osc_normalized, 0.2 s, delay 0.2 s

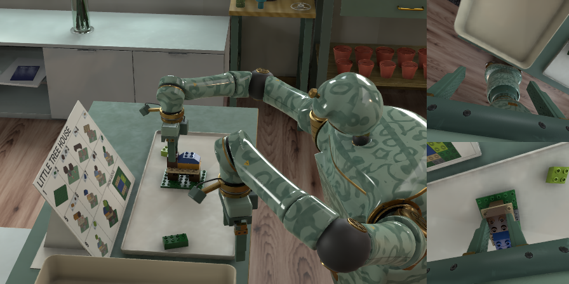R 513 -454 887, 0 -1 -100, -29 -96 0, 30. L 462 164 1059, 0 0 -100, 0 -100 0, 110. Base. Camera 720 1307 2002, -16 -84 -52, -98 18 1

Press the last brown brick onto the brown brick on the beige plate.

[-0.002, -0.001, -0.014, 0.000, 0.000, 0.000, 0.16, 0.000, 0.000, 0.000, 0.000, 0.000, 0.000, -1.00, 0.000, 0.000, 0.000]
